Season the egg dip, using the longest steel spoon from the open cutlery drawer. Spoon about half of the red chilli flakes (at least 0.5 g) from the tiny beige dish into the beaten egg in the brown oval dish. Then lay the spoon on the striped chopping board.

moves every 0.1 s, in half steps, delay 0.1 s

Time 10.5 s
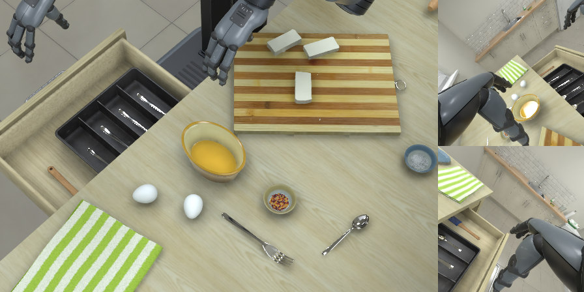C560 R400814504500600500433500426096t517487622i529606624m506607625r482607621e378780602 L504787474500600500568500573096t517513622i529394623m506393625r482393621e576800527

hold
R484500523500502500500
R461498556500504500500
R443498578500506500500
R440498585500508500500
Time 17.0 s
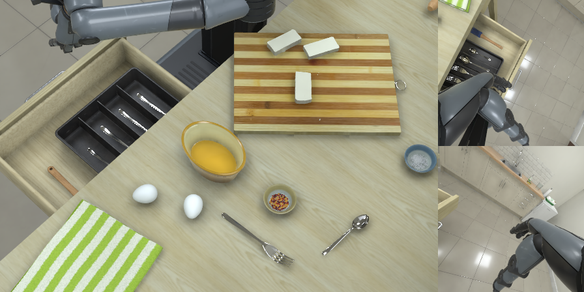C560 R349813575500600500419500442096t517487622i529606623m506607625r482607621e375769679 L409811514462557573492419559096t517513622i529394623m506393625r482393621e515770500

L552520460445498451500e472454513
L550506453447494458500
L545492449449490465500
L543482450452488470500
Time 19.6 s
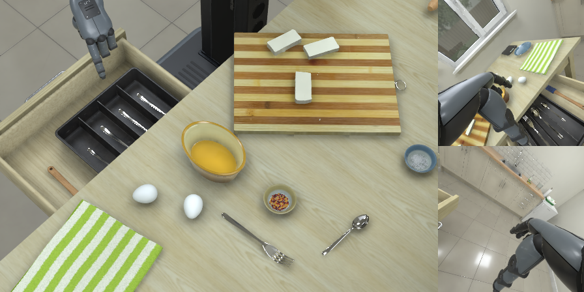C560 R349813575500600500419500442096t517487622i529606623m506607625r482607621e375769679 L432806487502600498451503587069t517512622i529397624m506456575r487460568e507751507

L502596497i499516501e491518493
L504606498t500490501i499511500
L504606498t500489500i499510500
L504606498t500490500i499511500
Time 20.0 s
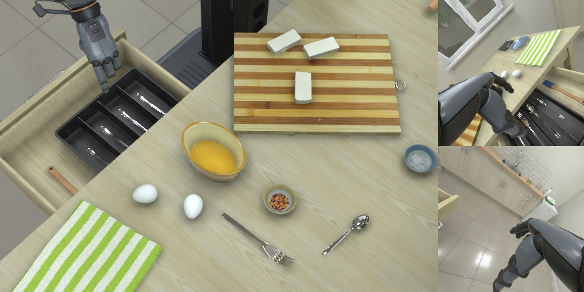C560 R349813575500600500419500442096t517487622i529606623m506607625r482607621e375769679 L433828487503600498451503587047t517499624i527414625m506456575r487460567e504757504

L502602497t500490500i500505500
L502604497t500490500i500504500
L504602495t500502500
L504600498t500496500i499510499m500500498r500500499
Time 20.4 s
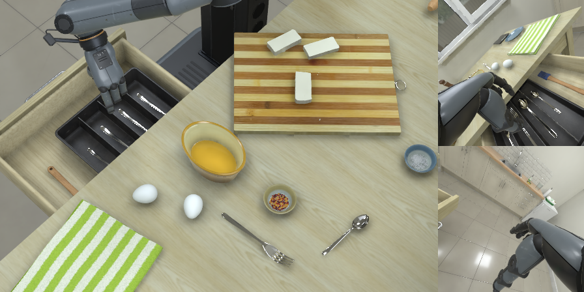C560 R349813575500600500419500442096t517487622i529606623m506607625r482607621e375769679 L433851486503600498451503587033t517488624i526422625m506456575r487460567e500767502

L504588498t500502500i500502500m500500499
L504574498t500498500
L503550500t499497499m500500501
L500522500r500500501
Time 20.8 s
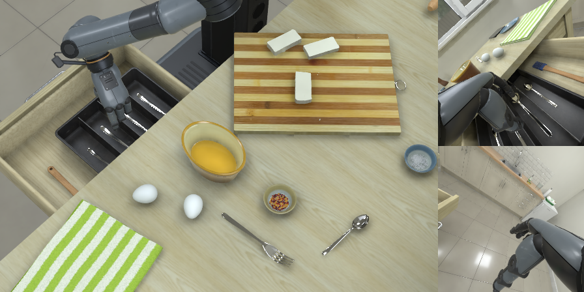C560 R349813575500600500419500442096t517487622i529606623m506607625r482607621e375769679 L434867486503600498451503587032t517488624i526424625m506456574r487460566e496776502

Lt500496500
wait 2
Lt500499500
L500502500498500499500
L500520500498502499500
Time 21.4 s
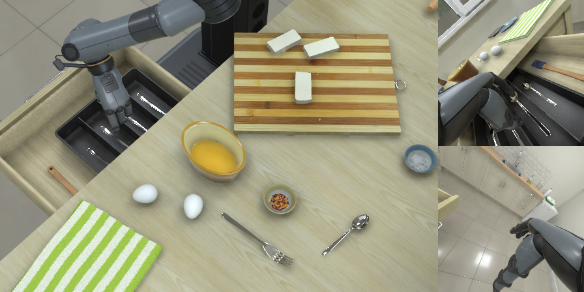C560 R349813575500600500419500442096t517487622i529606623m506607625r482607621e375769679 L434868486502600498451503587028t517484624i526424625m506456575r487460567e496776502

L500540500
L498548499500502500500
L500548497500502500500
L500548500
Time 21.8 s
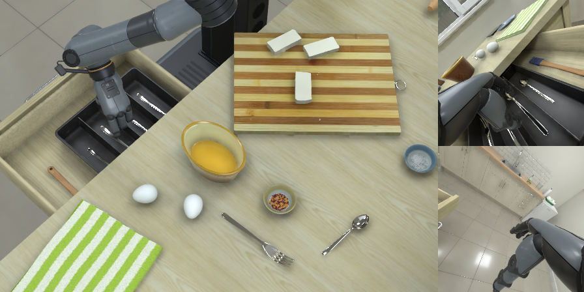C560 R349813575500600500419500442096t517487622i529606623m506607625r482607621e375769679 L433876485503600497452504588028t517484624i526424625m506456575r487460567e493781502

L500546500
L500540500
L500534500
L500528500
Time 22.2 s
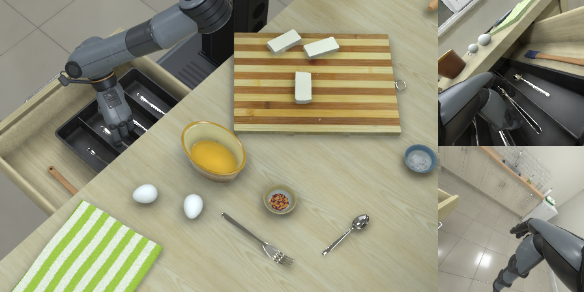C560 R349813575500600500419500442096t517487622i529606623m506607625r482607621e375769679 L433886485503600498452504588028t517484624i526424625m506456575r487460567e491787503

L500520500
L502510501
hold
hold
